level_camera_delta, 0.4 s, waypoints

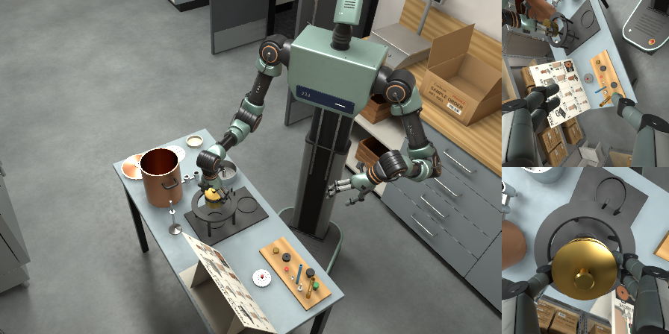R -108 1396 1144, 6 99 10, 89 0 -46, 72, tips 0 -46 145, 12 43 147, -12 43 147. L 346 1155 946, -57 82 5, 82 57 6, 76, tips 0 47 146, 12 -46 147, -12 -46 147. Base. Camera 2363, 2 73 69, 100 -3 0

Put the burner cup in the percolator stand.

R502582504499499501485t500518498i500485499m500485499 L500500500500500500501t500500500i500500500m500500500 B500500500
